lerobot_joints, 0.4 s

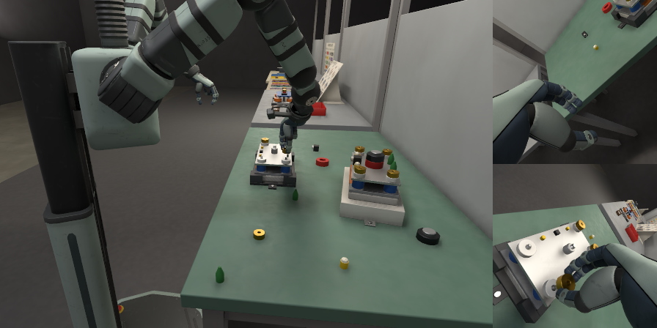R joints 138 22 14 108 -12 -24 -75, 476 -118 962, 0 0 -100, 26 97 0, 19, tips 13 23 104, 20 55 105, 5 55 105, -8 36 47. L joints 163 16 -55 127 -43 -14 -58, 374 389 1016, 0 -1 -100, -94 34 -1, 37, tips 12 -15 105, 20 -64 105, 5 -64 105, -8 -34 55. Torso joints 723. Base. Camera 53 -863 1248, 34 86 -37, 93 -37 1
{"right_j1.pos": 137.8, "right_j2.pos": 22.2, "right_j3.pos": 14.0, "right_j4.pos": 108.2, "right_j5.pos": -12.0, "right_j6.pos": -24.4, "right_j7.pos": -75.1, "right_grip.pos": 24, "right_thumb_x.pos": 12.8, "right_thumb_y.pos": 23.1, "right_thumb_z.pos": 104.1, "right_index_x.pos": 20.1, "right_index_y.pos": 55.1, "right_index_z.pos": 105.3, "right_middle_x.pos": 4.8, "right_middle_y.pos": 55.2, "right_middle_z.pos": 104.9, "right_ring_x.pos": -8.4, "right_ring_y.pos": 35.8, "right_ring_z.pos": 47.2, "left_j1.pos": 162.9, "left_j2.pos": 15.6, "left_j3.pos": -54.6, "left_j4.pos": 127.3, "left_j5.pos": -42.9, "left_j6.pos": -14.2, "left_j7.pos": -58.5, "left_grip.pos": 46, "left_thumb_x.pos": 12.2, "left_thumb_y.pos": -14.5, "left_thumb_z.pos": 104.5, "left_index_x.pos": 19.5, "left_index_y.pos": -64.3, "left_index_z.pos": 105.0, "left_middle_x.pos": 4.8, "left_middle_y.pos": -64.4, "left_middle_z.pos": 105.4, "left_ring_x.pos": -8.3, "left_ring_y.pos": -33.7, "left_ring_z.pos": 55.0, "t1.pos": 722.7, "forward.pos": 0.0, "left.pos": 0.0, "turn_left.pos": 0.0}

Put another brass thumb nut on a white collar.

{"right_j1.pos": 136.9, "right_j2.pos": 22.2, "right_j3.pos": 13.7, "right_j4.pos": 108.2, "right_j5.pos": -12.3, "right_j6.pos": -23.7, "right_j7.pos": -75.8, "right_grip.pos": 6, "right_thumb_x.pos": 13.5, "right_thumb_y.pos": 34.4, "right_thumb_z.pos": 100.7, "right_index_x.pos": 19.1, "right_index_y.pos": 48.7, "right_index_z.pos": 104.0, "right_middle_x.pos": 4.8, "right_middle_y.pos": 49.7, "right_middle_z.pos": 103.1, "right_ring_x.pos": -8.3, "right_ring_y.pos": 35.8, "right_ring_z.pos": 47.1, "left_j1.pos": 162.9, "left_j2.pos": 15.6, "left_j3.pos": -54.6, "left_j4.pos": 127.3, "left_j5.pos": -42.9, "left_j6.pos": -14.2, "left_j7.pos": -58.5, "left_grip.pos": 46, "left_thumb_x.pos": 12.3, "left_thumb_y.pos": -14.2, "left_thumb_z.pos": 104.6, "left_index_x.pos": 19.5, "left_index_y.pos": -64.4, "left_index_z.pos": 105.0, "left_middle_x.pos": 4.8, "left_middle_y.pos": -64.4, "left_middle_z.pos": 105.4, "left_ring_x.pos": -8.3, "left_ring_y.pos": -33.7, "left_ring_z.pos": 54.4, "t1.pos": 722.7, "forward.pos": 0.3, "left.pos": 0.1, "turn_left.pos": 0.0}
